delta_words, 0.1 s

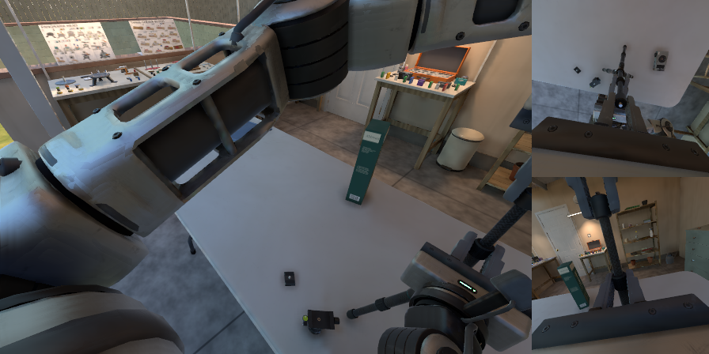R 311 284 202, 76 0 65, 65 0 -76, 21. L 308 181 198, -1 100 0, 64 1 -77, 19. Base. Camera 624, 0 61 79, 100 0 0

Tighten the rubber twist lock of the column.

R near 1 cw 1 open 21 L right 1 up 1 away 1 ccw 1 tipright 1 close 6
